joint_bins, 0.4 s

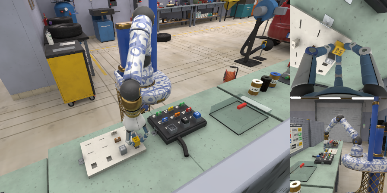R joints 20 36 -15 98 12 48 -41, 473 -252 914, 0 0 -100, 100 0 0, 29, tips 0 -21 146, 21 12 147, -20 11 147. Torso joints 541. Base. Camera 916 -417 1450, -74 37 -56, 47 88 -4

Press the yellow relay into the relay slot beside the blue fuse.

108 101 125 133 119 149 151 26 128 129 129 128 128 128 128 128 128 128 128 128 128
